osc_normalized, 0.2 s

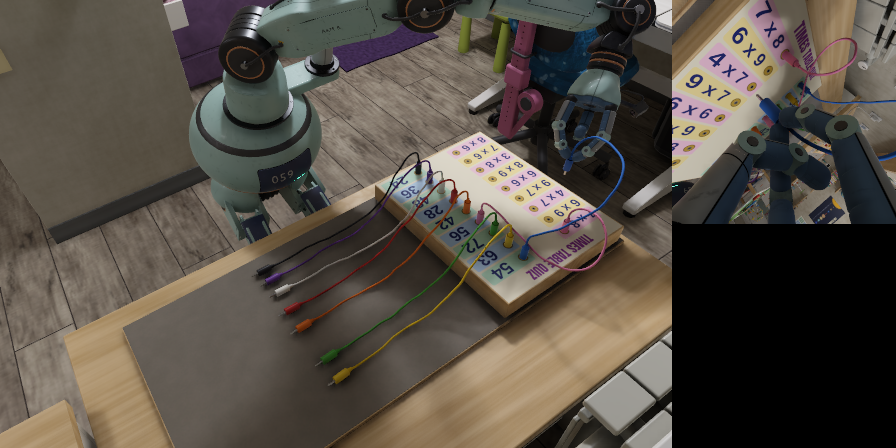R 534 344 157, 31 -64 -70, 32 -62 71, 14, tips 0 28 101, 8 -1 143, -8 0 143. Base. Camera 948 -387 780, -61 34 -72, 54 84 -7

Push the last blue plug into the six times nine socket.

[0.053, -0.100, -0.206, 0.009, -0.016, -0.010, 1.00, 0.000, 0.000, 0.000, 0.000, 0.000, 0.000, 0.000, 0.000, 0.000, 0.000, 0.000, 0.000]
